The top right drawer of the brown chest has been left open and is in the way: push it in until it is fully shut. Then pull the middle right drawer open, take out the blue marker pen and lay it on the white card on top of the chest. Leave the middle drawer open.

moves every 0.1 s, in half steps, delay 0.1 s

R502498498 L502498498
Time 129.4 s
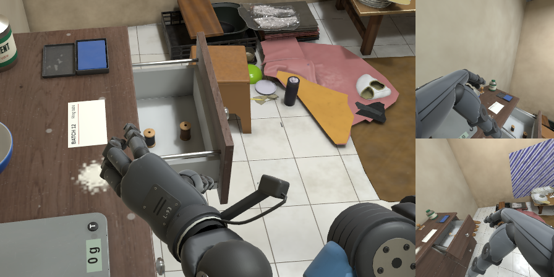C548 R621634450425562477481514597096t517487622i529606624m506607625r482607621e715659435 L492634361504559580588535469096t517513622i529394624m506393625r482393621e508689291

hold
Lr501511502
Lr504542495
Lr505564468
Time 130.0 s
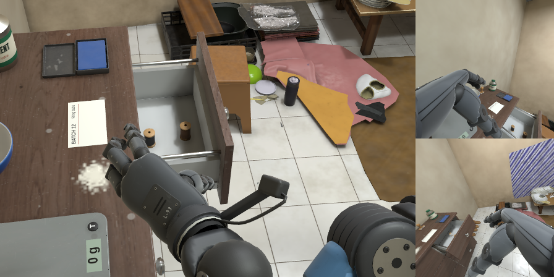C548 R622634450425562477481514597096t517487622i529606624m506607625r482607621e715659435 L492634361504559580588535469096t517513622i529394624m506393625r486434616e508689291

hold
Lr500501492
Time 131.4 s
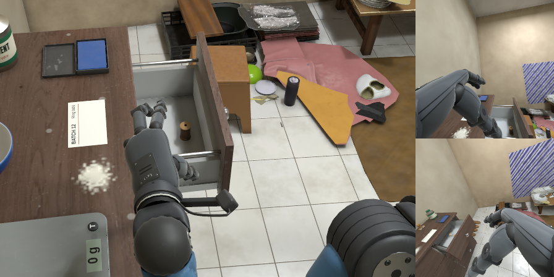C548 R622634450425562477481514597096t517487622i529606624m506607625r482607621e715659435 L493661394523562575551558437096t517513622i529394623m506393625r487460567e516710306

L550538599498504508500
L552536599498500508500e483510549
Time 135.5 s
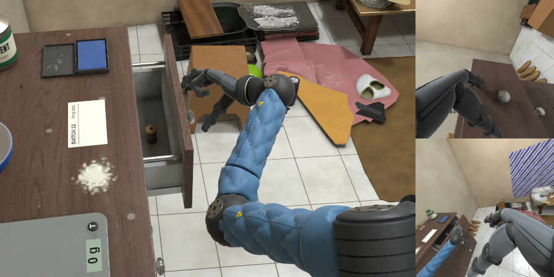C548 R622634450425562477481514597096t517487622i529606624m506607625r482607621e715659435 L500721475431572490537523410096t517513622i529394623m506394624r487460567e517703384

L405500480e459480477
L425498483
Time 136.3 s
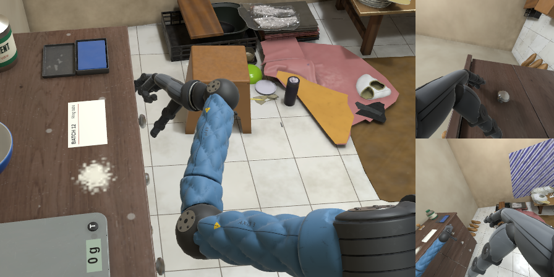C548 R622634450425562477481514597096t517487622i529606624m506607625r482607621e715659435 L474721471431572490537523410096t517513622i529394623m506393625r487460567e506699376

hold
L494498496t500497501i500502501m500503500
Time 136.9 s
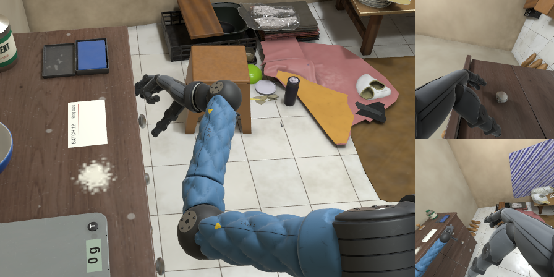C548 R621634450425562477481514597096t517487622i529606624m506607625r482607621e715659435 L476723471431572490537523410088t517506623i528402625m506400624r487460567e507700376

L536550504506514500500t500489500i499512500m500512500
L516570501508518498500t500489500i499511500m500511500
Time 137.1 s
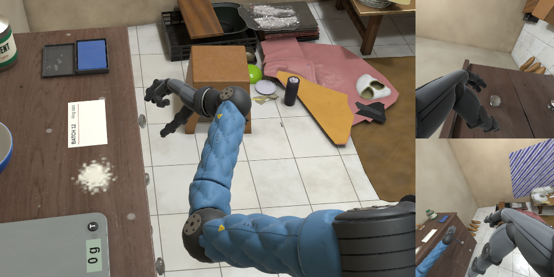C548 R622634450425562477481514597096t517487622i529606624m506607625r482607621e715659435 L482726472430572493534525409074t517499624i528408625m506408624r487460567e509702376

L500578498510520501500t500496500i500503500m500502500r500500499
L494576498510520501500t500486499i500506500m500506499r500500497e496512472
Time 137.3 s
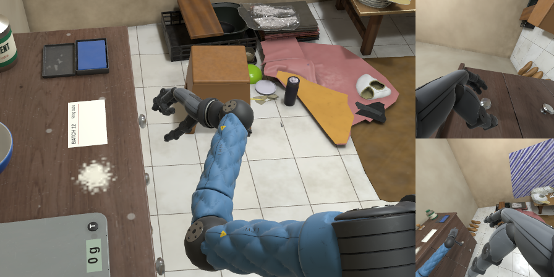C548 R622634450425562477481514597096t517487622i529606624m506607625r482607621e715659435 L484734473430572500528527408060t517492624i527416625m506416625r487460567e510705373

L492560498508516500500t500498500i500502500m500502500r500500499
L494540498506512500500t500494500i500505500m500505500
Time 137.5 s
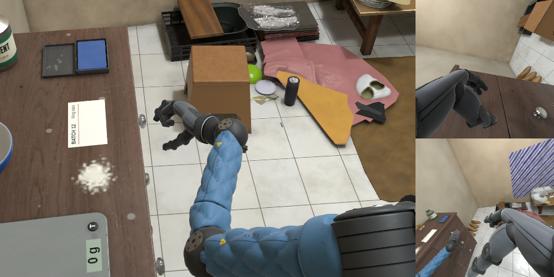C548 R622634450425562477481514597096t517487622i529606624m506607625r482607621e715659435 L483743473430571508521531407055t517489624i527417625m506417624r487460566e509707369

L500520498t500504500i500499500m500500501r500500502
Li500499500m500499500
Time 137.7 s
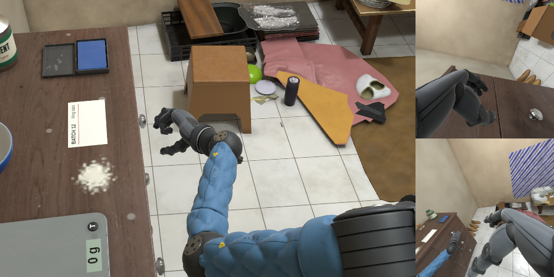C548 R622634450425562477481514597096t517487622i529606624m506607625r482607621e715659435 L483748473431571513517533407049t517485624i527420625m506420624r487460565e509707367

Lt500503500
hold
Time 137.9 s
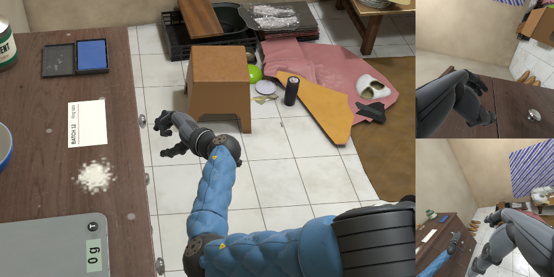C548 R622634450425562477481514597096t517487622i529606624m506607625r482607621e715659435 L483749473431571514516533407050t517486624i527420625m506420625r487460567e509708367

hold
L500496498
L500494498
hold
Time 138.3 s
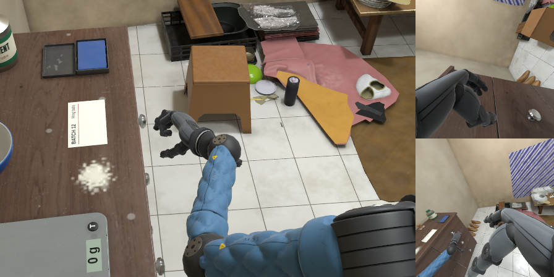C548 R622634450425562477481514597096t517487622i529606624m506607625r482607621e715659435 L483749473431571513516533407052t517488624i527419625m506419624r487460567e509708367

hold
hold
R500502498 L502500500
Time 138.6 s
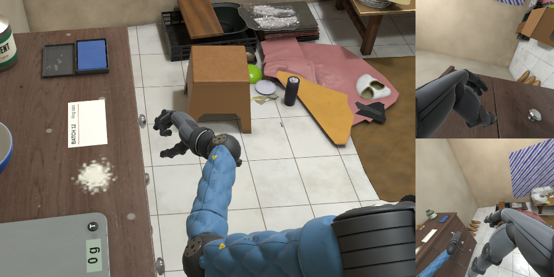C548 R622634450425562477481514597096t517487622i529606624m506607625r482607621e715659435 L483749473431571513516533407052t517488624i527419625m506419624r487460567e509708367

R500512500e496520506 L502512500e514530503
R500528502e493538514 L502530498e520556499
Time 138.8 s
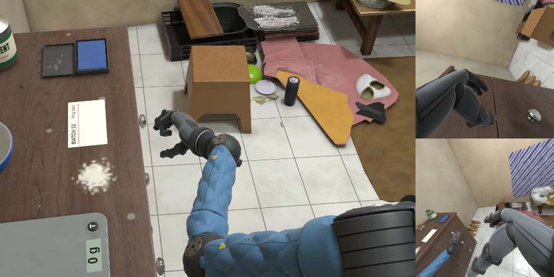C548 R622634450425562477481514597096t517487622i529606624m506607625r482607621e715659435 L483749473431571514516533407052t517488624i527419625m506419624r487460567e509708367

R500542504498500500500e493550518 L500546498e520568499
R500548500e497554516 L500548500500500500500e520568501
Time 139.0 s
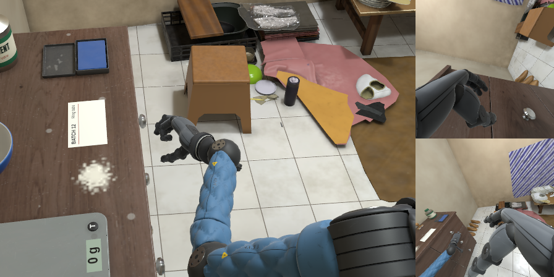C548 R621639451425562477481514597096t517487622i529606624m506607625r482607621e715663436 L483754473431571513516533407052t517488624i527419625m506419624r487460567e511714367

R502550498e499554516 L502548498e520566501
R502542498e497550518 L502542498e514560501
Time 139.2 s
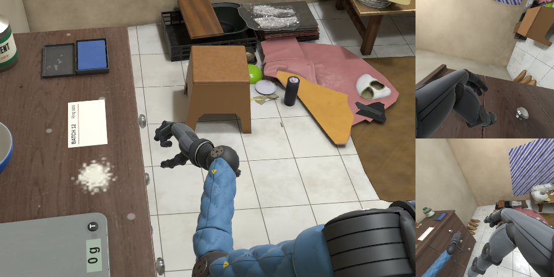C548 R621645451425562476481515597096t517487622i529606624m506607625r482607621e714669438 L483760473431572513516532407052t517488624i527419625m506419624r487460567e513721366

R502538498e497546518 L500538498e512558503
R500538496e497544518 L500538498e512556503
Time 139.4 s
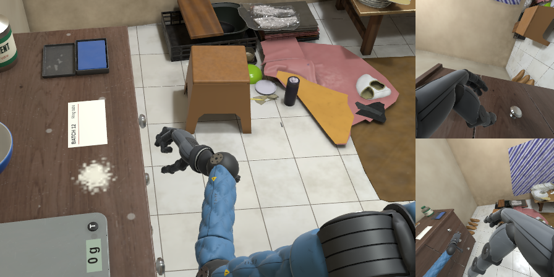C548 R621650451425562476481515597096t517487622i529606624m506607625r482607621e714674440 L483765473431571513516533407052t517488624i527419625m506419624r487460567e515728366

R500536498e497542518 L500536498e510554503
R500536498e497542518 L500534500e510554505
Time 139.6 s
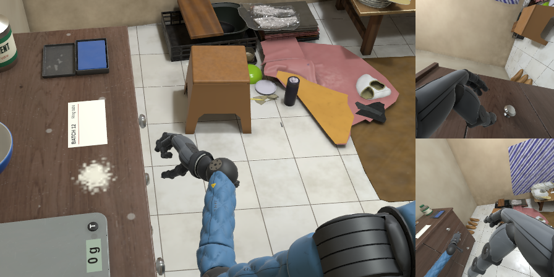C548 R621654451425562476482515597096t517487622i529606623m506607625r482607621e714679442 L483770473431572513516532407052t517488624i527419625m506419624r487460567e516734366

R502536496e497542520 L500534500e512556505
R502536496e497542520 L502534498e514558503
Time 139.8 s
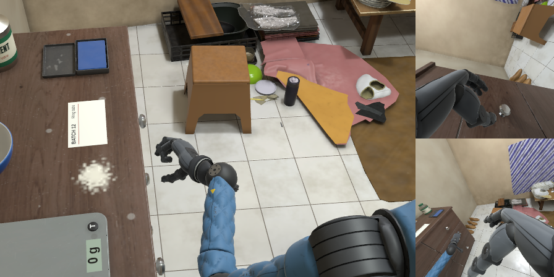C548 R621659451425562476481515597096t517487622i529606624m506607625r482607621e714683444 L483774473431572513516533407052t517488624i527419625m506419624r487460567e517740366

R502534494e497538520 L502532498e518558503
R500526494e497532522 L500522500502500500500e518556503
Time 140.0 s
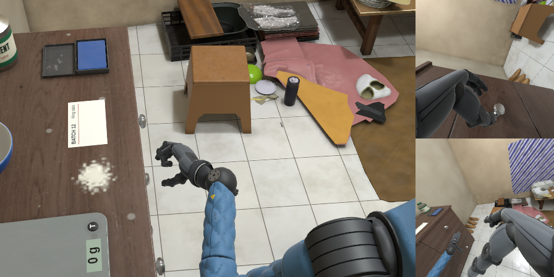C548 R621663451425562476481515597096t517487622i529606623m506607625r482607621e713687446 L483778473431571513516532407052t517488624i527419625m506419624r487460567e518746366

R500510492502500500500e497518516 L500508500e518544505
L500498498e516522505
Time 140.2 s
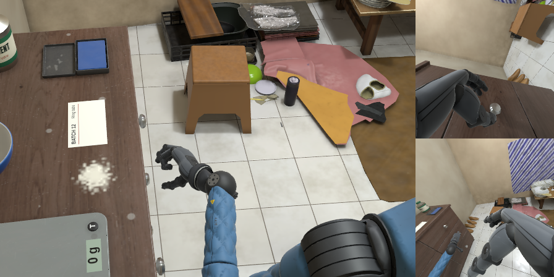C548 R622666450425562476482515597096t517487622i529606624m506607625r482607621e713690448 L483781473431571514516533407052t517488624i527419625m506419624r487460567e520753366

R502494494
hold
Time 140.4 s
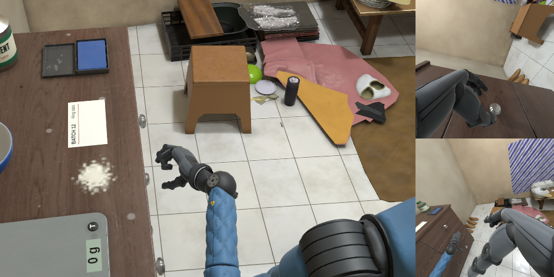C548 R622665450425562477482514597096t517487622i529606624m506607625r482607621e713690450 L483780473431571514516534407052t517488624i527419625m506419624r487460567e521755366

hold
hold
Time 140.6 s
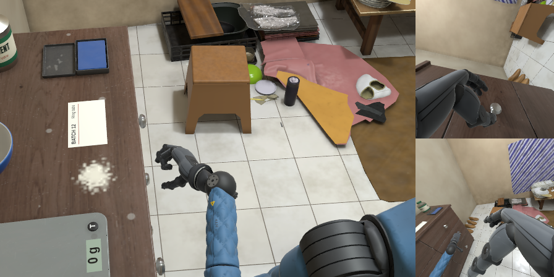C548 R622665449425562477481514597096t517487622i529606624m506607625r482607621e713690449 L483780473431571514516533407052t517488624i527419625m506419624r487460567e521755366

L484510501
L466524504
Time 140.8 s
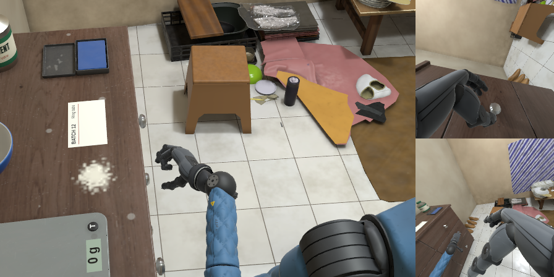C548 R622665450425562477481514597096t517487622i529606623m506607625r482607621e713690449 L482781473431571514516533407052t517488624i527419625m506419624r487460567e521755366

L456530505
L458530505t500497500i500503500m500503500
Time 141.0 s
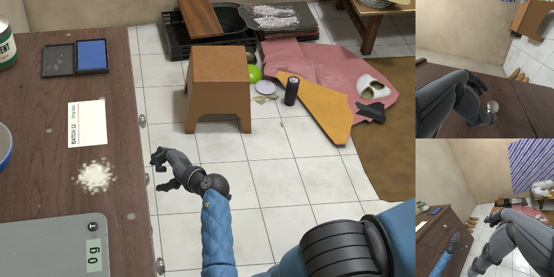C548 R622665450425562477482514597096t517487622i529606623m506607625r482607621e713690449 L478784474431571513516533407052t517488624i527419625m506419624r487460567e521755366

L466526504t500494500i500505500m500505500
L474522502
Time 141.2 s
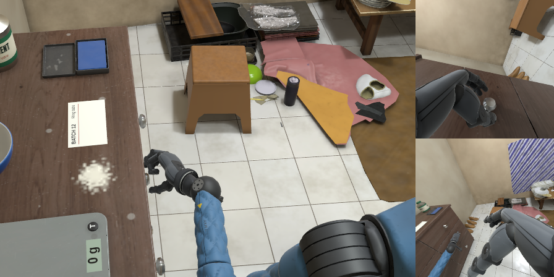C548 R622665450425562477482514597096t517487622i529606623m506607625r482607621e713690449 L473788475431571513516533407050t517487624i527420625m506420624r487460567e520754368

L486512501t500495500i500505500m500505500
Lt500496500i500505500m500505500
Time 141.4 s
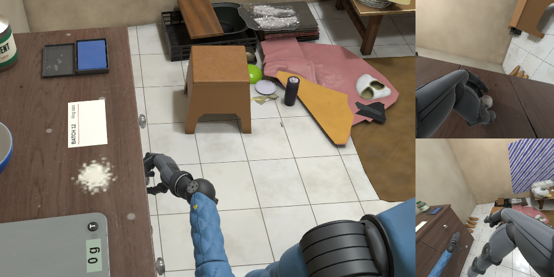C548 R622665450425562477482514597096t517487622i529606624m506607625r482607621e713690449 L471791475431571513516533407043t517483624i526423625m506423624r487460567e519754369

Lt500496500i500505500
Lt500496500i500505500m500505500
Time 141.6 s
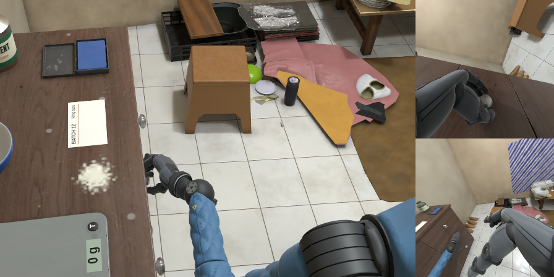C548 R622665450425562477482514597096t517487622i529606624m506607625r482607621e713690449 L471791475431571514516533407038t517481624i526427625m506426624r487460567e519754369

Lt500496500i500505500m500505500
Lt500496500i500505500
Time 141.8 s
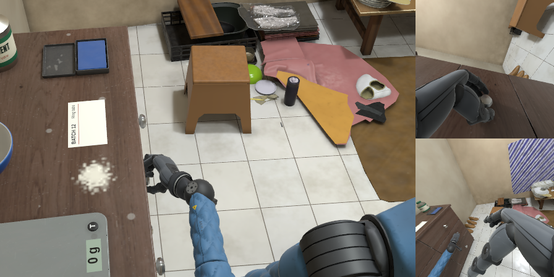C548 R622665450425562477482514597096t517487622i529606623m506607625r482607621e713690449 L471791475431571514516533407033t517478624i526429625m506429624r487460567e519754369

Lt500496500i500501500m500505500
Lt500495500m500500501
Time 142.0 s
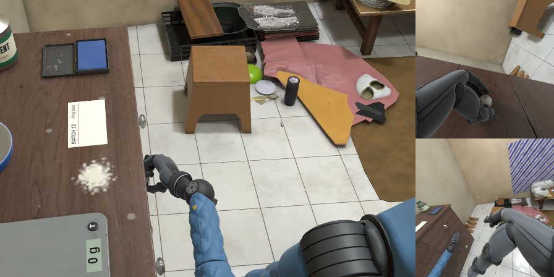C548 R622665450425562477481514597096t517487622i529606623m506607625r482607621e713690449 L471791475431571514516533407029t517476624i526430625m506432625r487460567e519754369

L504496500t500490498i499507499m500504499r500500499
L518496501t501480494i499513496m500508496r500500497
L538494504t502480494m500509496
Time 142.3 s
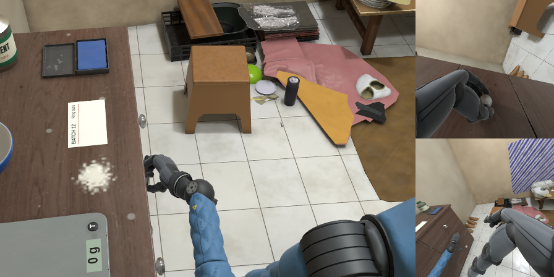C548 R622665450425562477481514597096t517487622i529606624m506607625r482607621e713690449 L471791475431571513516533407028t517475624i526430625m506432625r487460567e520754369

L564494510t503479493i499514496m500511495r500500497
L583492513t503477492i499516496m500513495r500500497
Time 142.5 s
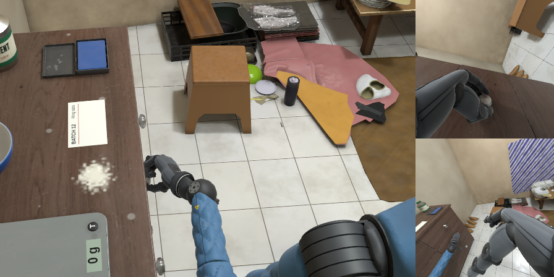C548 R621666450425562477481514597096t517487622i529606623m506607625r482607621e713690450 L472791475431571513517533407025t516473623i526431625m506432625r487460565e521754369

L599492516t504474491i499517495m500514494r500500497
R502498498 L609492519r500500497
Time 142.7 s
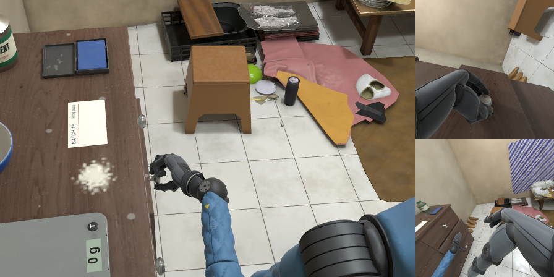C548 R621665450425562477481514597096t517487622i529606623m506607625r482607621e713690450 L480791476431571513517533407024t517473623i526431625m506433624r487460563e525756370

L617492519t503473490i498519494m500514494r500500497
L617492521e553512521
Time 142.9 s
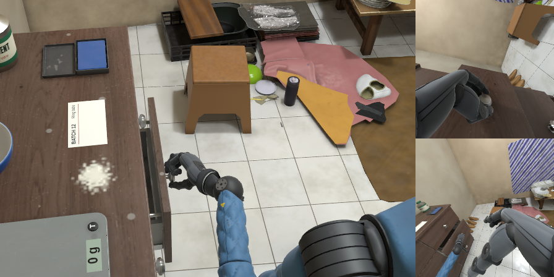C548 R622665450425562477482514597096t517487622i529606623m506607625r482607621e713690449 L490791478431571513517533407024t517473623i526431625m506434624r487460561e531758371

L617492521r500499497e535504524
L615490519e524498528
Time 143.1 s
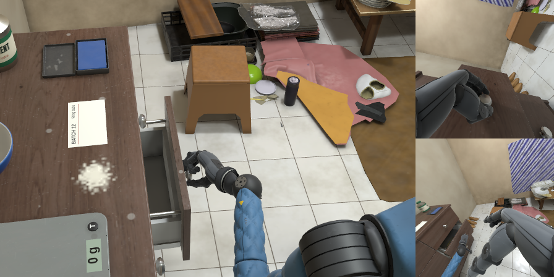C548 R622666450425562477482514597096t517487622i529606623m506607625r482607621e713690450 L502791480431571512517533407023t517473623i525431625m506434624r487460559e537760373

L617490519e516492535
L615492521m500513495r500499499e509488545
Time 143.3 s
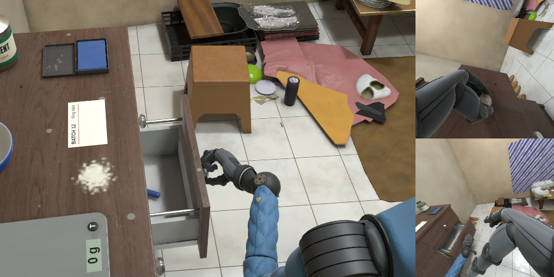C548 R621666450425562477482514597096t517487622i529606623m506607625r482607621e713690450 L513791482431571512517533407023t517472623i526431625m506434624r487459558e539760375

L611492519e507484549
L601492516e517486547
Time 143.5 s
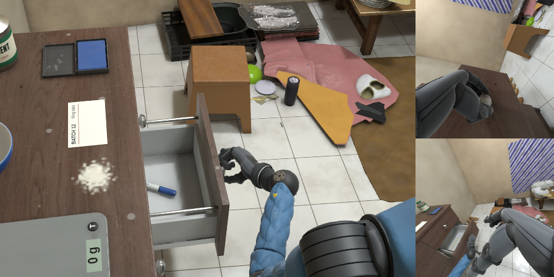C548 R622666450425562477482514597096t517487622i529606623m506607625r482607621e713690450 L524791484431571512517533407023t517473623i525432625m506435624r487459557e540759379

L581492513e530492536
L562490510
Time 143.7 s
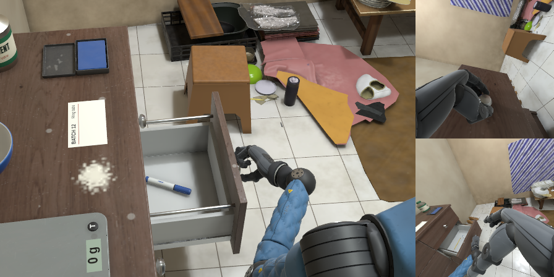C548 R622666450425562477482514597096t517487622i529606623m506607625r482607621e713690449 L534791486431571513517533407023t517473623i525432625m506435624r487458557e541757384

L538490506
L520492503502504500500
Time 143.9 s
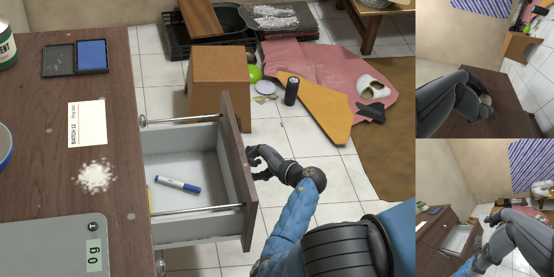C548 R622666450425562477482514597096t517487622i529606623m506607625r482607621e713690449 L540791487431571512517533407023t517473623i525432625m506435624r487458557e544757386

hold
hold
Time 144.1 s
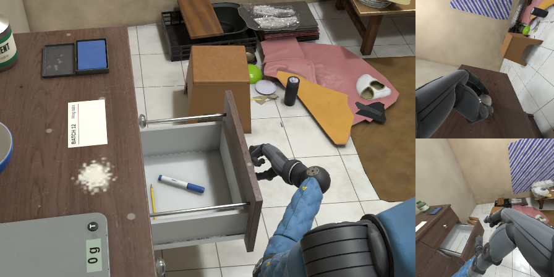C548 R622666450425562477482514597096t517487622i529606624m506607625r482607621e713690449 L541791487431571513517533407023t517473623i525432625m506435624r487458557e545757386

L510490503t502485496i499509498m500506498
Lt500501500i500501500m500501500
L510490501i500499500m500499500
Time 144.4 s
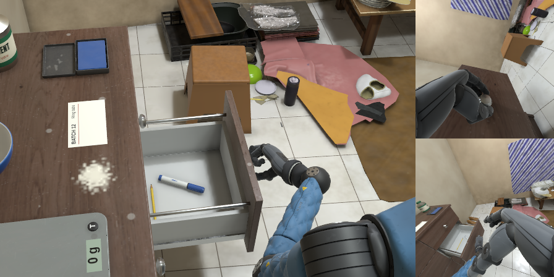C548 R622666450425562477481514597096t517487622i529606624m506607625r482607621e713690449 L541791487431571513517533407024t517474623i525431625m506435625r487458557e545757386

L510490501t500501500i500498500m500498500
L510490501t500501500i500498500m500498499
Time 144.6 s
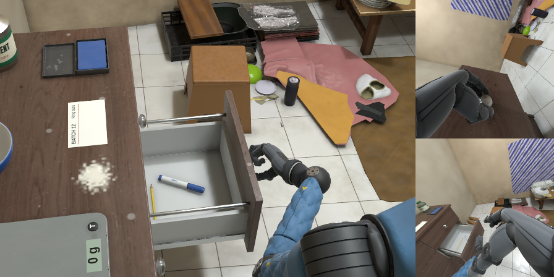C548 R622666450425562477481514597096t517487622i529606624m506607625r482607621e713690449 L541791487431571513517533407028t517476624i526430625m506434625r487458557e545757386

L512490499t500501500i500498500m500498499
L520480495t500507500i501493500m500492499r500501504
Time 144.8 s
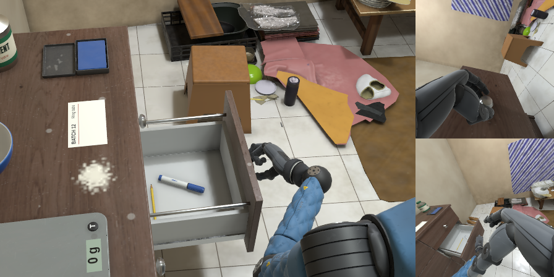C548 R622666450425562477482514597096t517487622i529606623m506607625r482607621e713690449 L542790487431571514516534407031t517477624i526429625m506431625r487458557e545757387

L526466494500498498500t500508500m500490499r500501505
L522448493506492492500t500506500i500496500m500492500r500501505
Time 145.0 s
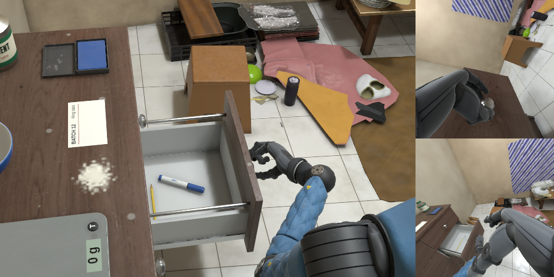C548 R622666450425562477482514597096t517487622i529606624m506607625r482607621e713690449 L545788487431571514516534407037t517480624i526425625m506427625r487459559e546757386

L512432493513486487500t500502500m500498500r500501506e501494514
L501416490517478481500e487488523
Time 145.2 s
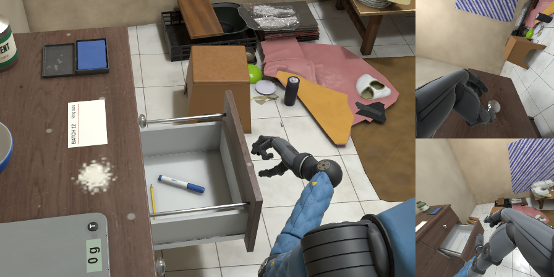C548 R622666450425562477481514597096t517487622i529606624m506607625r482607621e713690449 L547782486434573514521536409045t517484624i526423625m506422624r487459562e548757387

L491404491522472475500r500500504e480482531
L489400491526470470500e492482530
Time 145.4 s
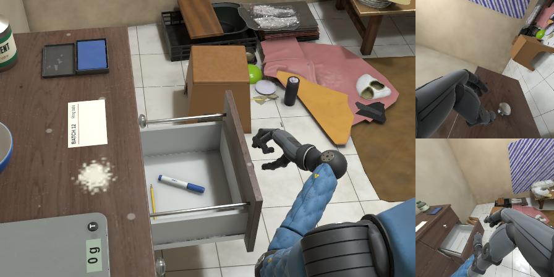C548 R622666450425562477481514597096t517487622i529606624m506607625r482607621e713690450 L547772485439578513532540414044t517484624i526423625m506423624r487460565e546756389

L485400491526470470500t500496500i500504500m500502500r500500501e508486527
L473414488526468470500t500497500i500502500m500501500e513492519
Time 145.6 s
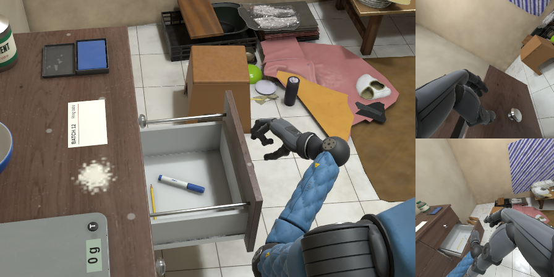C548 R622666450425562477481514597096t517487622i529606623m506607625r482607621e713690449 L546762484447583515546544423044t517484624i526423625m506423624r487460566e545754392

L459434485526468472500t501487498i499506499m500505499r500500498
L437460482526468472500t500497500i500502500m500504500r500500501
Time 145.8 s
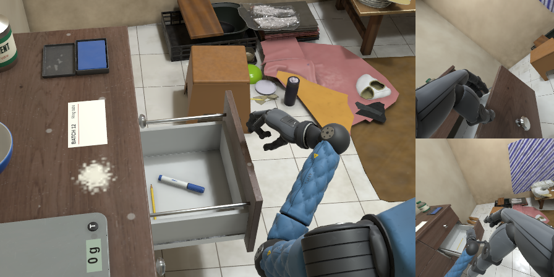C548 R622666450425562477481514597096t517487622i529606624m506607625r482607621e713690449 L543753483455587518560545434040t517481624i526425625m506424624r487460567e546754394

L419480479526470472500t501491498i499506499m500505499r500500499
L407496476526470472500t500503501i500500501m500500501r500500501
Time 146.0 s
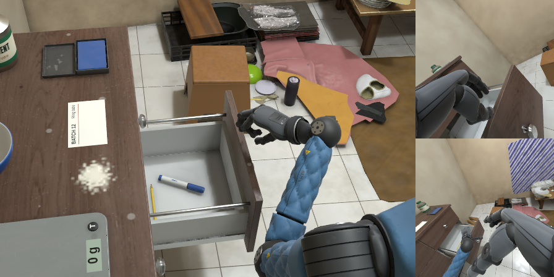C548 R622666450425562477481514597096t517487622i529606624m506607625r482607621e713690449 L535750481462590521572543446032t517476623i526428625m506427624r487460566e546754393

L403504476526470472500i500499500m500500501e473508476
L409508478522472473500t499505501i500498500m500499501e455500479
